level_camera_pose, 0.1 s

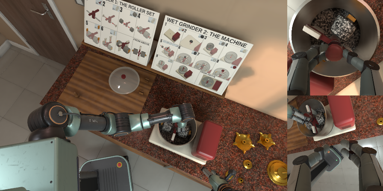R 302 918 -4, -5 90 44, 78 31 -54, 25, tips 0 -22 145, 12 20 147, -12 21 147. L 204 1066 255, 0 100 0, -16 0 99, 32, tips 0 24 145, 12 -23 146, -12 -26 147. Base. Camera 1300, 0 92 38, 100 0 0
R576729249495590544578531446025t500500500i500500500m500500500 L551766314500600500484500599032t500500500i500500500m500500500 B500500500

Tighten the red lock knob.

R576729249495590544578531446024t500501500 L551767314500600500530500595017t500478492i500518495m500518495
